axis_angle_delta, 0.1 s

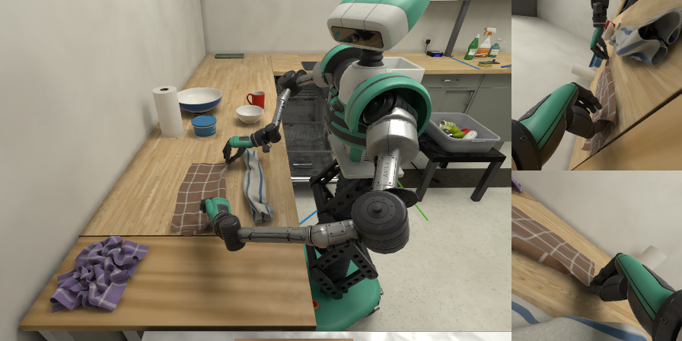R 477 -109 938, 49 0 -87, 87 1 49, 0, tips 13 39 125, 19 49 125, 3 49 126, -12 47 122, -28 49 109. L 491 238 942, 50 -36 -78, 0 91 -42, 22, tips 15 -28 124, 21 -65 125, 4 -65 125, -13 -66 122, -28 -68 109. Base. Camera 337 856 1557, 2 -82 -57, -100 -2 -1

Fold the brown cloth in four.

right position: 0.0 0.0 0.0; thumb: 0.4 2.4 -0.9; index: 0.0 -1.2 -0.5; middle: 0.1 -0.6 -0.3; ring: 0.0 0.0 0.0; little: 0.0 0.1 0.0
left position: 1.3 -0.2 -0.1; rotation: 0.67 -0.52 0.54 0.1; gripper: 2.2; thumb: 0.0 0.0 0.0; index: 0.0 0.0 0.0; middle: 0.0 -0.1 0.0; ring: 0.0 0.1 0.0; little: 0.0 0.0 0.0
base: 0.0 0.0 0.0
